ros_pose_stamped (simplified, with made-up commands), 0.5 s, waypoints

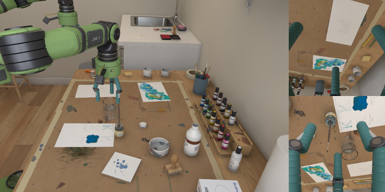R 327 -436 216, 0 0 -100, -91 41 0, 68. L 441 -30 293, 0 0 -100, 0 100 0, 102. Camera -114 -975 622, 66 56 -50, 67 -74 4
right_pose: {position: {x: 0.3275, y: -0.4363, z: 0.2160}, orientation: {x: 0.545, y: -0.838, z: -0.002, w: 0.001}}
right_gripper: {position: 0.0676}
left_pose: {position: {x: 0.4411, y: -0.0298, z: 0.2929}, orientation: {x: -0.001, y: 1.000, z: 0.000, w: 0.000}}
left_gripper: {position: 0.1020}

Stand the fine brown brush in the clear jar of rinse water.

right_pose: {position: {x: 0.3770, y: -0.4237, z: 0.2128}, orientation: {x: 0.688, y: -0.726, z: -0.001, w: 0.002}}
right_gripper: {position: 0.0581}
left_pose: {position: {x: 0.4412, y: -0.0299, z: 0.2928}, orientation: {x: 0.000, y: 1.000, z: 0.000, w: 0.000}}
